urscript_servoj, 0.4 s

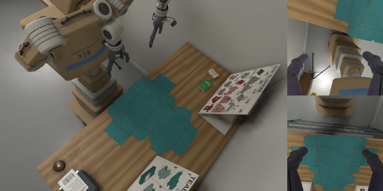R joints 142 -6 -96 89 -76 47 98, 308 -8 1070, 4 3 -100, 0 100 3, 113, tips 0 -65 146, 0 64 147. L joints 159 31 -124 107 -78 54 -99, 331 261 1104, 1 -6 -100, 25 -97 6, 113, tips 0 65 146, 0 -65 147. Torso joints 426. Base. Camera 694 -359 1755, -24 40 -88, 76 64 8
servoj([2.4835, -0.0983, -1.6830, 1.5533, -1.3312, 0.8167, 1.7190]) # right
rq_move(27) # right
set_thumb([0.000, -0.065, 0.146]) # right
set_index([0.000, 0.064, 0.147]) # right
servoj([2.7768, 0.5333, -2.1644, 1.8649, -1.3577, 0.9448, -1.7364]) # left
rq_move(26) # left
set_thumb([0.000, 0.065, 0.146]) # left
set_index([0.000, -0.065, 0.147]) # left
set_torso([0.426])
set_base([0.000, 0.000, 0.0000])

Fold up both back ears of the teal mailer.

servoj([2.3851, 0.0656, -1.7351, 1.7064, -1.2480, 0.5835, 1.7228]) # right
rq_move(76) # right
set_thumb([0.000, -0.055, 0.146]) # right
set_index([0.000, 0.047, 0.147]) # right
servoj([2.6074, 0.6216, -2.0677, 1.8672, -1.2755, 0.7462, -1.1394]) # left
rq_move(74) # left
set_thumb([0.000, 0.055, 0.146]) # left
set_index([0.000, -0.048, 0.147]) # left
set_base([0.000, 0.000, 0.0001])
